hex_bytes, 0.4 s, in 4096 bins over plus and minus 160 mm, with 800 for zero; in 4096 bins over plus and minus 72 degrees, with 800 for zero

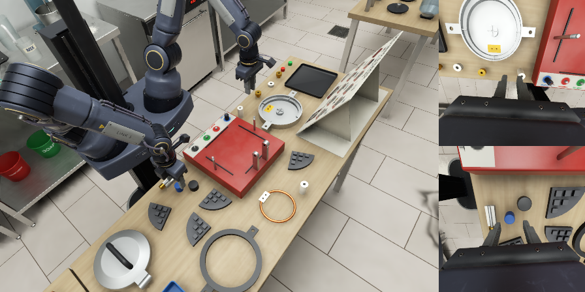R -244 787 487, 0 100 -1, 81 0 -59, 48. L 34 716 841, -1 100 -1, -64 -2 -77, 20. Base. Camera 1692, -9 78 62, 99 12 0

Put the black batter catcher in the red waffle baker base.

81B7D385580680B7F08FFA5633C9CE8028077E6D0F800800800
